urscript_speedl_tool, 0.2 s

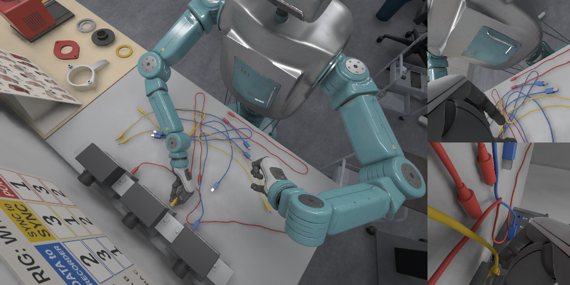R -111 777 74, -52 55 -65, 78 0 -63, 0, tips 12 36 124, 17 56 125, 6 44 67. L 135 556 114, -31 95 1, -5 0 -100, 12, tips 15 -28 124, 15 -66 126, 6 -43 74. Base. Camera 809, 4 93 37, 100 -4 0

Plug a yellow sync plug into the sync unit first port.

speedl(in_tool([0.000, 0.000, 0.000, 0.00, 0.00, 0.00]), a=5) # right
rq_move(255) # right
set_thumb([0.000, 0.000, 0.000]) # right
set_index([0.000, 0.000, 0.000]) # right
set_middle([0.000, 0.001, -0.012]) # right
speedl(in_tool([0.000, 0.000, 0.000, 0.00, 0.00, 0.00]), a=5) # left
rq_move(223) # left
set_thumb([0.000, 0.000, 0.000]) # left
set_index([0.000, 0.000, 0.000]) # left
set_middle([0.000, 0.000, 0.000]) # left
set_base([0.000, 0.000, 0.00])
